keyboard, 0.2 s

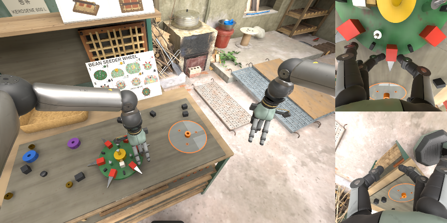R 416 587 434, 0 100 0, -29 0 -96, 33, tips 0 -26 145, 23 102 129, 0 25 146, -23 101 131. L -140 669 363, 0 100 0, -36 0 93, 26, tips 0 23 144, 23 -79 145, 0 -21 146, -23 -78 145. Base. Head 0 48. Camera 730, 0 75 67, 100 0 0

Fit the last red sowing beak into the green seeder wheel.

L> r1 z2 index 0 -14 -8 middle 0 -1 0 ring 0 -14 -7
